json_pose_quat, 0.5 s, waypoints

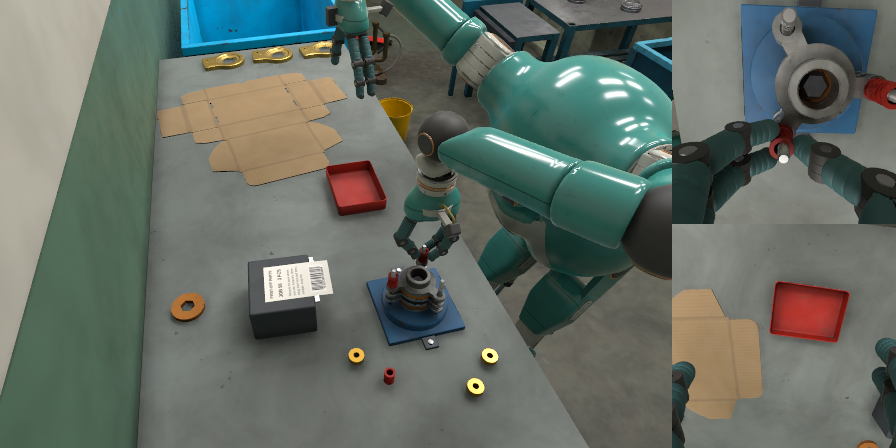R 400 -259 271, 0 0 -100, 0 100 0, 126, tips 0 -75 146, 12 74 147, -12 74 147. L 417 91 103, 1 0 -100, 98 -18 1, 9, tips 0 14 145, 12 -12 145, -12 -12 145. Base. Camera 772 549 715, -27 -66 -70, -92 40 -1
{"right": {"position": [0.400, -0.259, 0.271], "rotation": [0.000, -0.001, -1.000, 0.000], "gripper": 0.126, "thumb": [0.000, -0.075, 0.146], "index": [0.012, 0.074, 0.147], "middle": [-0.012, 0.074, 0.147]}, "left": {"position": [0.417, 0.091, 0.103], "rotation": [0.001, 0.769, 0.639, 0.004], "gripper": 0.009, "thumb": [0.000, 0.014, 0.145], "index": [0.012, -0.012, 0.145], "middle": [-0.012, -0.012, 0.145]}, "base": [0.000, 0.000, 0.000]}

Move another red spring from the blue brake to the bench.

{"right": {"position": [0.400, -0.259, 0.272]}, "left": {"position": [0.416, 0.091, 0.143], "rotation": [-0.001, 0.770, 0.638, 0.005], "gripper": 0.000, "thumb": [0.000, 0.007, 0.141], "index": [0.012, -0.006, 0.143], "middle": [-0.012, -0.009, 0.144]}}
